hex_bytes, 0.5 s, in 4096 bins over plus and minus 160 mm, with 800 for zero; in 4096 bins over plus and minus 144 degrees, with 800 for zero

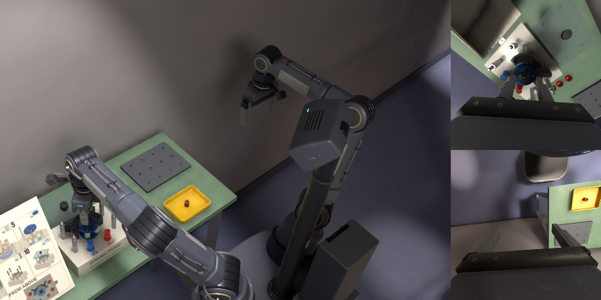R 253 1223 1398, 0 100 0, -74 0 -67, 110. L -236 1335 1023, 0 100 0, 6 0 100, 42. Base. Camera 1479, 9 71 70, 99 -12 0

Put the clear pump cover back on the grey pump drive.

7FC801801800800800000AF2B7A6E97FD7FD4E79D8800800800
